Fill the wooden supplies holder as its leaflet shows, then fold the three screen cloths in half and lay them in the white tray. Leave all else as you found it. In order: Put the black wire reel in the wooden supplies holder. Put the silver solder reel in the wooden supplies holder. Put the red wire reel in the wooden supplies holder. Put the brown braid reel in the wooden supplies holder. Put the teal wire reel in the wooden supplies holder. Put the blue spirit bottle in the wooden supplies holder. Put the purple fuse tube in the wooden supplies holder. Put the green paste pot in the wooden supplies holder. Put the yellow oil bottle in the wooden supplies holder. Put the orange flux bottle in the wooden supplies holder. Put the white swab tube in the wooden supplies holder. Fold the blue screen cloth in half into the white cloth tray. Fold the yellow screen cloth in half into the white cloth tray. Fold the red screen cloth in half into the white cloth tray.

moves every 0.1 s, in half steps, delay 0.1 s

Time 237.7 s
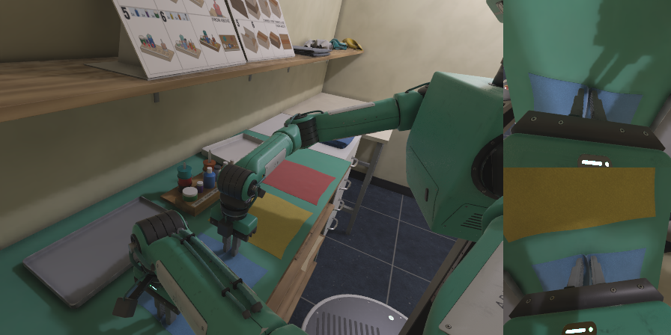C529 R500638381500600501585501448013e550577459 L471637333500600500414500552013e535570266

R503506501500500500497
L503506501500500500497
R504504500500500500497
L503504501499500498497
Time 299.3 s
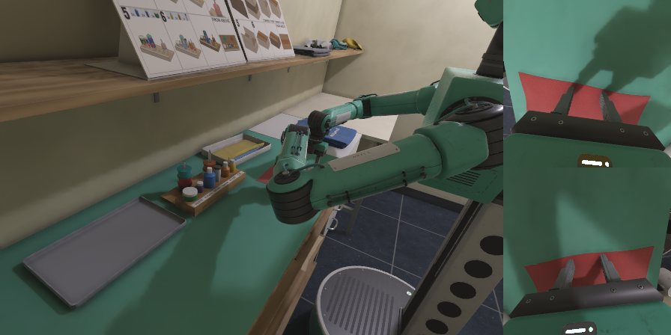C529 R576638510500600500585500448050e646580571 L547637462500600500414500552050e532583371

hold
hold
L502506499
hold
R502504499 L502504499
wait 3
R502504499500500500497 L502504499500500500497
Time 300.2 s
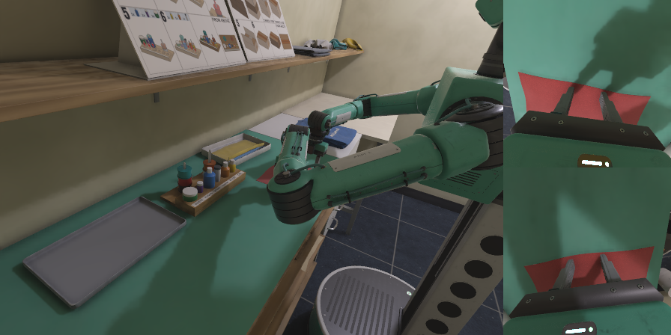C529 R576638510500600500585500448050e646580571 L547637462500600500414500552050e532583371

hold
R502504499499500498497 L502504499500500500497
hold
R502506499500500500497 L502502499500500500497
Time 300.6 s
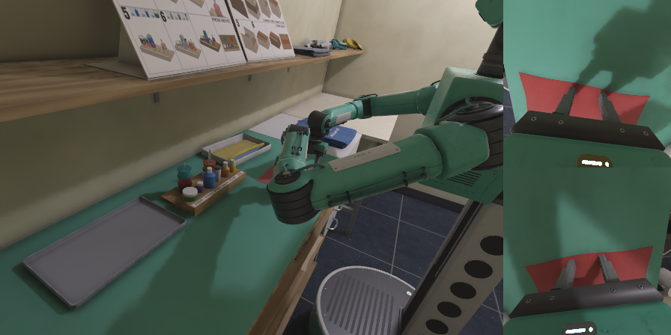C529 R576638510500600500585500448046e646580571 L547637462499600500414499552047e532583371

R504504498
R504504498500500500497 L502504499500500500497
hold
R502504499499500498497 L502504499500500500497
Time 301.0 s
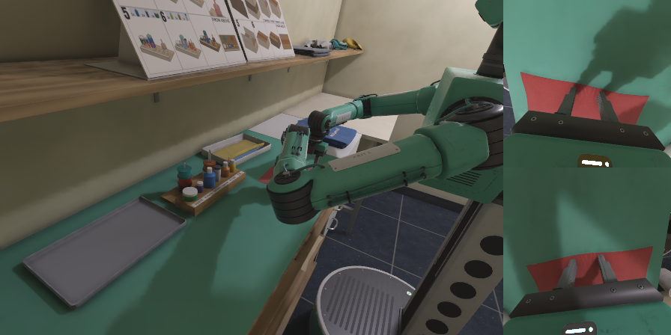C529 R576638510499600500585501448042e646580571 L547637462499600500414499552042e532583371

hold
R502504499500500500497 L499504498500500500497
hold
R504504498500500500497 L502504499500500500497
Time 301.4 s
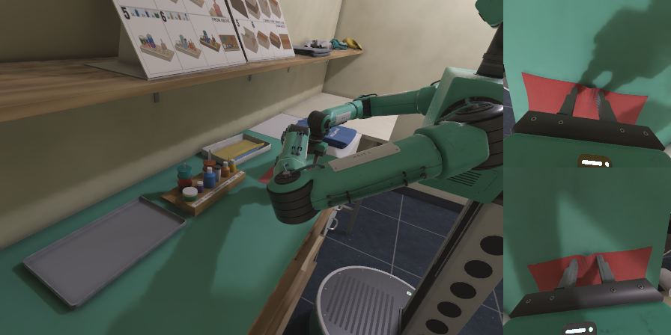C529 R576638510500600500585500448037e646580571 L547637462499600500414499552038e532583371

hold
R504506498499500498497 L502504499500500500497
hold
R504504498500500500497 L501504497500500500497
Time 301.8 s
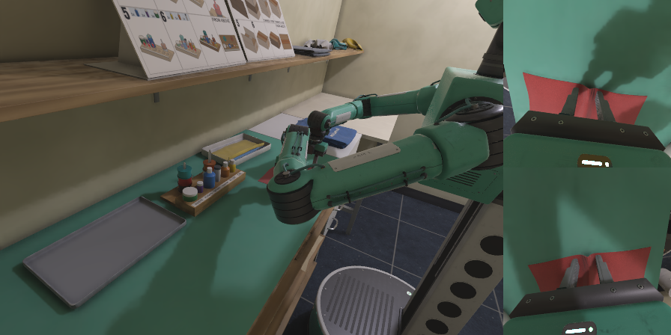C529 R576638510500600500585500448033e646580571 L547637462499600500414499552033e532583371

hold
R504504498500500500497 L501504497500500500497
hold
R502504499499500498497 L500504500498500501497
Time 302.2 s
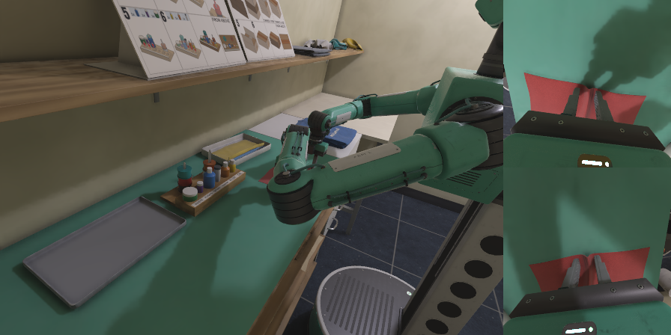C529 R576638510499600500585501448028e646580571 L547637462499600500414499552029e532583371

R502506499
R502506499500500500497 L502504499500500500497
R502504499
R504504498500500500497 L501504497500500500497
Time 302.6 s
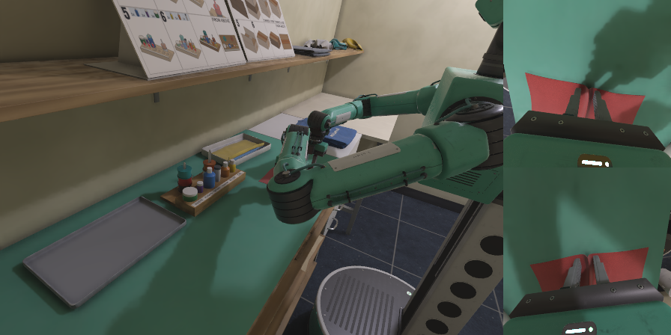C529 R576638510500600500585500448024e646580571 L547637462499600500414499552025e532583371

hold
R502504499497500499497 L502504499500500500497
hold
R502504499500500500497 L501504497499500498497
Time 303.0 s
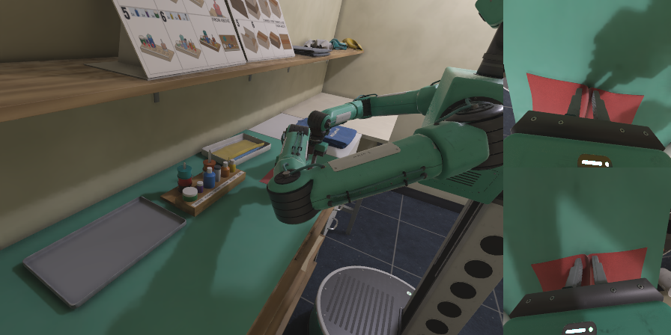C529 R576638510500600500585500448020e646580571 L547637462499600500414499552020e532583371

hold
R504504498500500500497 L499504498500500500497
hold
R504506498500500500497 L501504497500500500497
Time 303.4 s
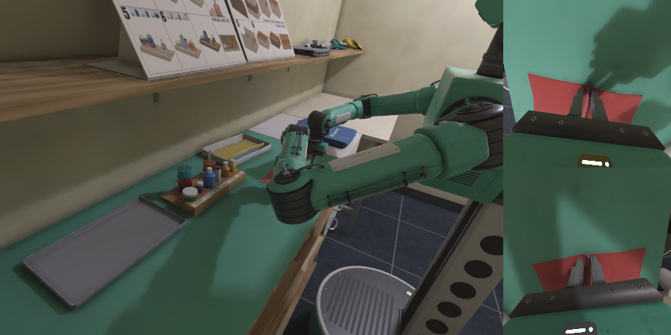C529 R576638510500600500585500448015e646580571 L547637462500600500414500552016e532583371

hold
R502504499499500498497 L502504499498500501497
hold
R502504499500500500497 L502506499500500500497
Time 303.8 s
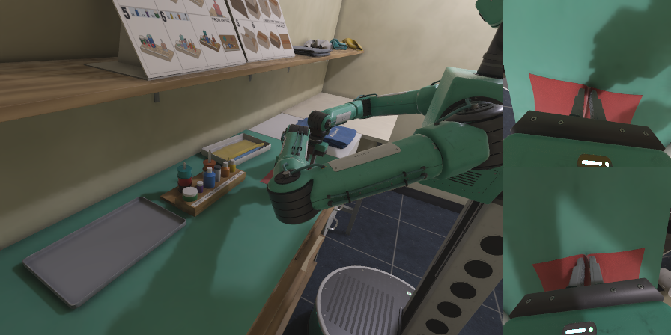C529 R576638510500600500585500448011e646580571 L547637462499600500415500552011e532583371

hold
R504504498500500500497 L501504497500500500497
hold
R502506499
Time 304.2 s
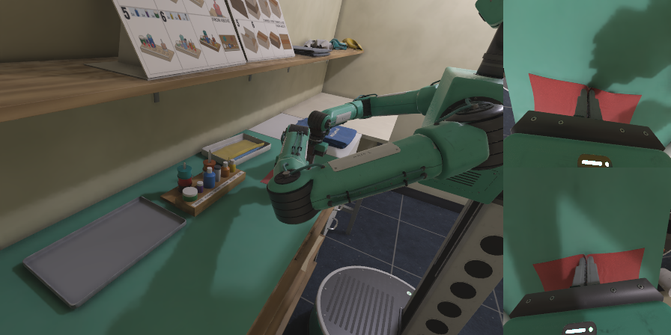C529 R576638510500600500585500448003e646580571 L547637462499600500415499552003e532583371

hold
R502504499
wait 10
R502506499
hold
R502504499
hold
hold
R502504499500500500497 L503506497499500498497
hold
hold
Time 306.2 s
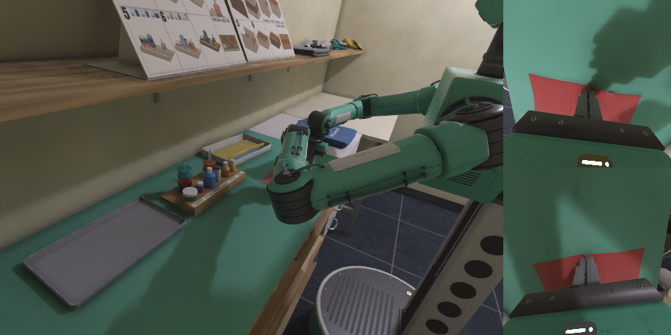C529 R576638510500600500585500448002e646580571 L547637462500600500414500552002e532583371

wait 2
R502500499 L504500498
R502494499 L504494498
R502484499 L502484499
R502474499 L502476499
R502468499 L502468499
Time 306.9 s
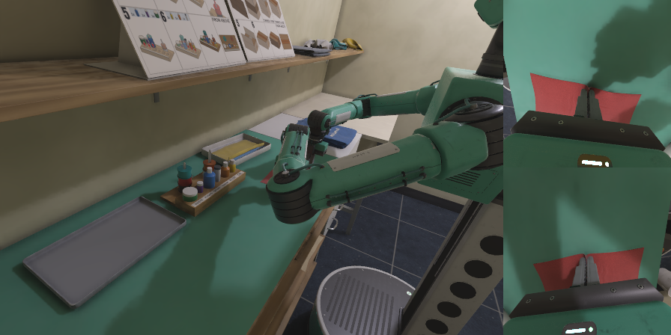C529 R576637510500600500585500448002e646579571 L547637462500600500415500552002e532582371

R502466499 L501466497
R502466499 L500464500
R502464499 L500464500
R503462501 L502462499
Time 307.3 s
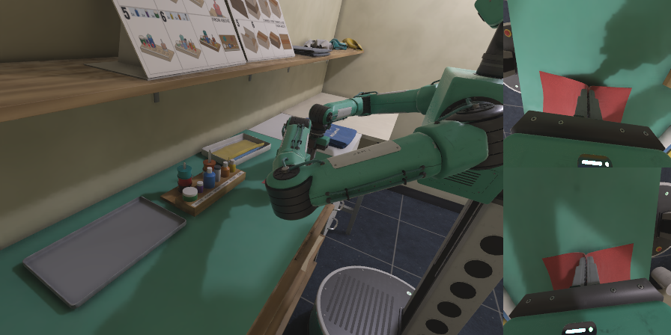C529 R576630510500600500585500448002e645576572 L547629462500600500414500552002e531580371

R502464499 L502464499
R502464499 L502464499
R502464499 L502462499
R502462499 L502462499
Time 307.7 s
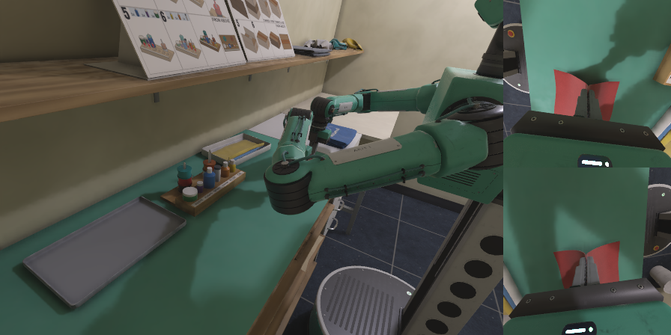C529 R576624510500600500585500448002e644573573 L547623462500600500415500552002e530577372

R502462499 L502462499
R502458499 L502460499
R502456499 L500456500
R499454503 L499454503500502500500
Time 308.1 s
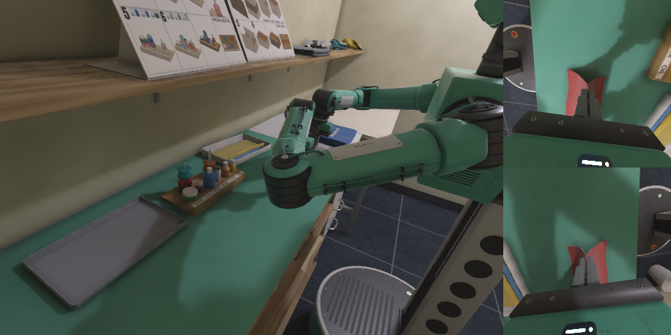C529 R576615510500600500585500448002e643569574 L547614462500600500414500552002e529574373

R494454507501500502500 L492454508502502504500
R486464517506502508500 L479464521506504508500
R475474528508506514500 L465474533508504514500
R464486538513508518500 L454486545511506519500
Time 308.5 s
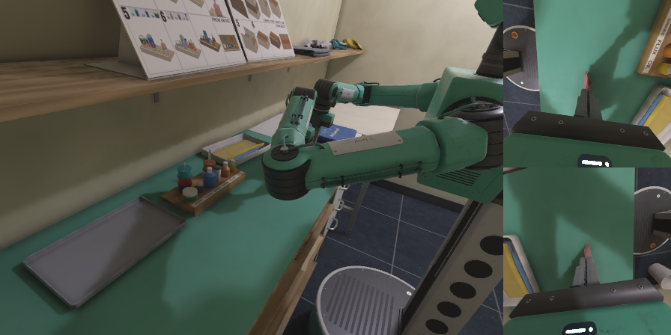C529 R575606512497600501585503447002e642565574 L545606464497600501415497553002e527570375

R456492544513508520500 L446492550514508522500
R453496543514506522500 L442494548517506523500e497488512
R452494539515504524500 L444494542517504523500
R455494536518504525500 L448494541517504523500
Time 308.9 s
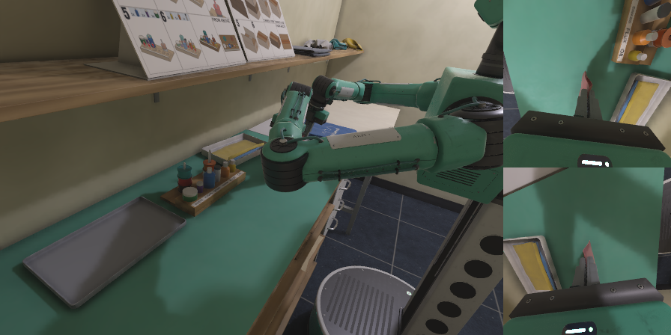C529 R566604520484598511581519444002e643563575 L534604474484598511419481556002e526567379

R455492536518504525500 L450494540517504523500
R455494536517502523500 L449494538517502523500
R453492536517502523500 L449494538516502526500
R453492536517502523500 L449492538516504526500
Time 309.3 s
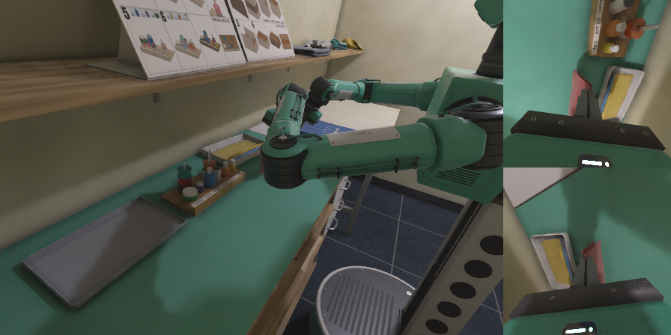C529 R556603528469592523575539446002e643562576 L523603483469592523425462554002e526567380

R455494536516504521500 L449492538517504523500
R453494536513502520500 L447494539515502519500
R449494538512502517500 L446494542512500517500
R444496542508502514500 L444494542509500511500
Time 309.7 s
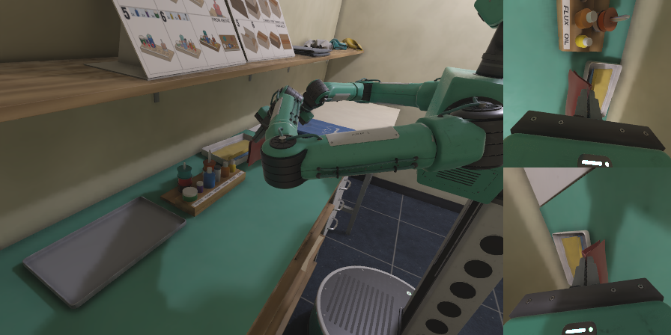C529 R548602535458585532567553449002e643562575 L514602490457584532433446551002e527567382

R442496546506500508500 L443496543506502508500
R441496544505500506500 L441496544505500506500e501492537
R441496544505500506500 L441496544505500506500
R443498543 L441496544504500505500
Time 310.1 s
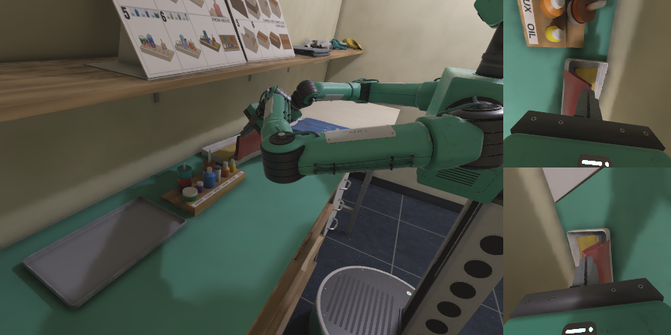C529 R534602545451579537563562452002e640562574 L500601501451579537437439548002e527567388

R444498542502500504500 L444500542502500504500
R445498540 L447500539
R451498537 L450500535
R456498533 L455500531503500501500
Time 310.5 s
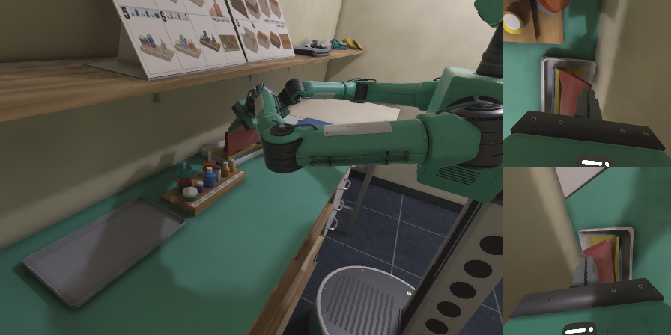C529 R522602555450577539561564453002e635561571 L488601510449577538439437547002e528566397

R460500529 L460500529
R465500524 L465498524
R470500522 L470498522
R476498520 L476500520
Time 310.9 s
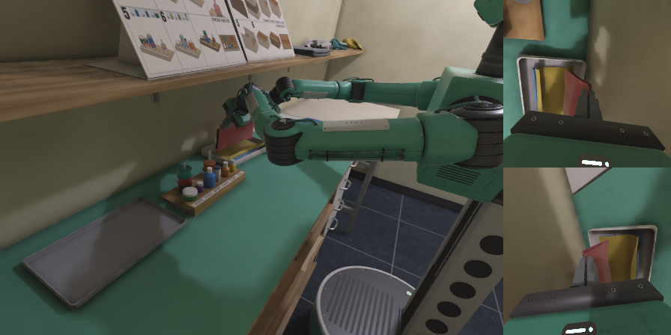C529 R514602561449577539561564453002e630561568 L480602516449577539439436547002e529565405

R479498516 L479500516
R479498516 L478498514
R478500514 L480498513
R481498515 L480498513
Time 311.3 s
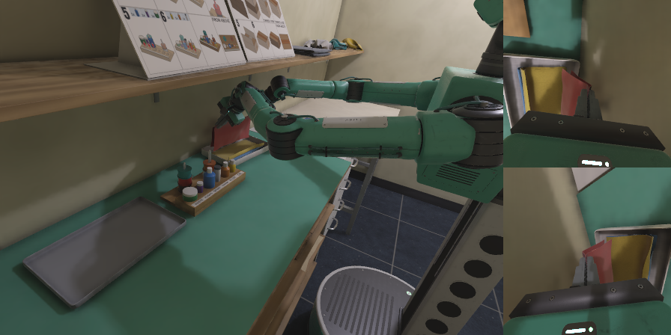C529 R508603565449577539561564453002e627560566 L474602521449577539439436547002e531564411

R484498514 L483498512
R487498510 L487498510
R490498507 L490498507
hold
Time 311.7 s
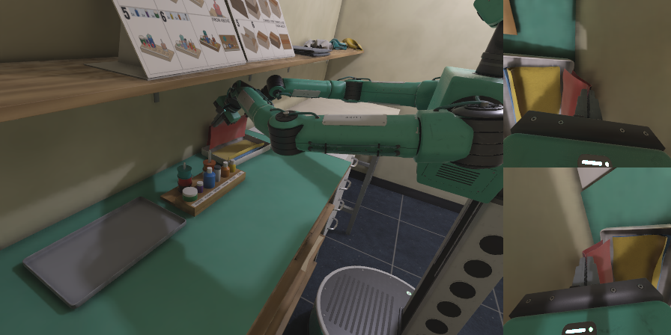C529 R504603568449577538561564453002e624560563 L470602524449577539439436547002e532563416

R500496500 L500496500
hold
hold
hold
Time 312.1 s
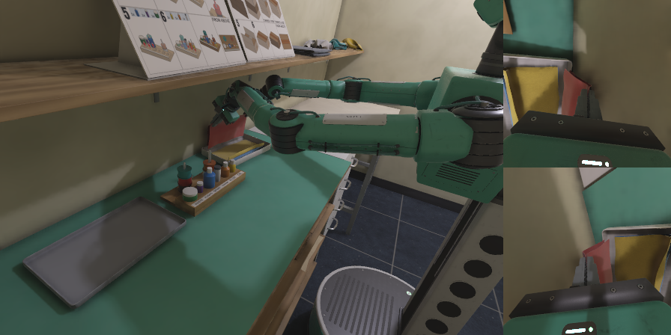C529 R503603569449577539561564453002e623560563 L469602525449577539439436547002e533563417

hold
hold
hold
hold
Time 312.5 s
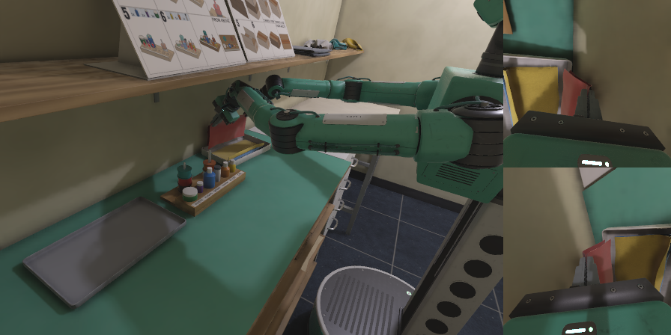C529 R503603569449577539561564453002e623560563 L469602525449577539439436547002e533563417

hold
hold
hold
hold
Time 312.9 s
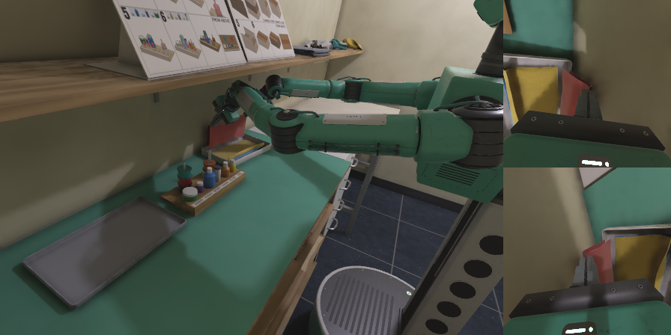C529 R503603569449577539561564453002e623560563 L469602525449577539439436547002e533563417

hold
hold
hold
R504502498503500501500 L503502497
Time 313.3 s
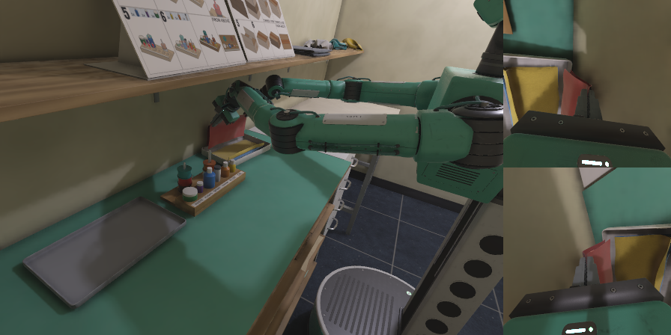C529 R503603569449577539561564453002e623560563 L469602525449577539439436547002e533563417

R505508498 L505506496
R505516498 L505514496
R505518498 L505518496
R505520496 L505520496501500502500
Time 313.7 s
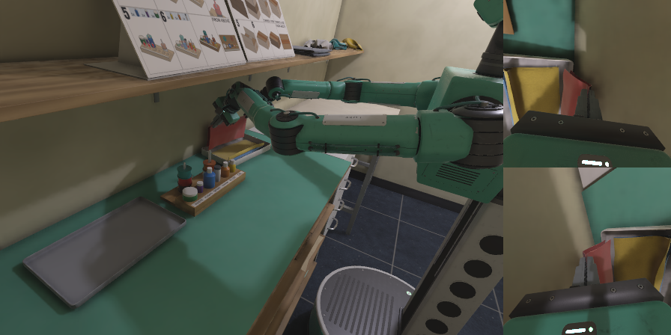C529 R503604569449576539561564454002e624561563 L469604525449577539439436547002e533564416

R506518495 L506516495
R511514491 L511514491e498504496
R515512489 L517510488
R518510487 L518510486
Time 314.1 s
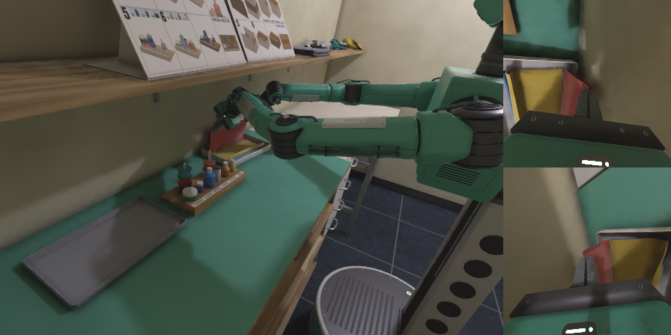C529 R505609568449577539561564453002e625563563 L471608524449576539439436546002e533566415

R519510485 L519512485
R519512485 L518512486
R518512487 L518512486
R517514488 L518514486
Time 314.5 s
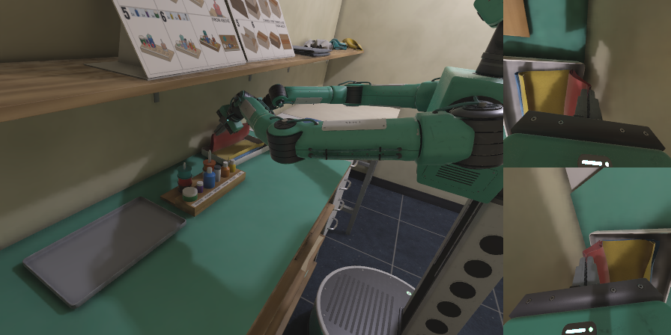C529 R508612565449576539561565454002e627565565 L474611521449576539439435546002e532568411

R517514488 L518514486499500498500
R518514487 L516514486
R517514488499500498500 L516514486
R517516488 L516516486
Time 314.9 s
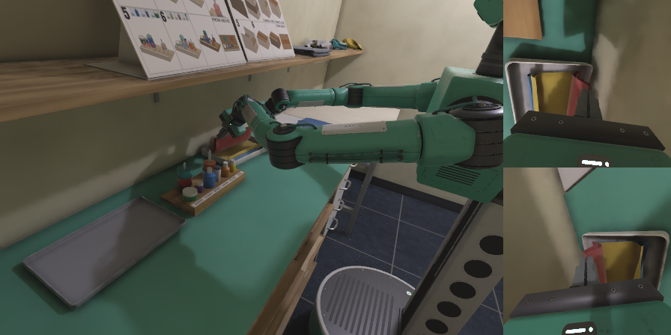C529 R511615563449576539561564454002e629567566 L477614519449577539439436547002e531570407

R517516488 L516516486
R517516488 L516516486497500499500
R517514488 L517514488
R517514488 L517514488
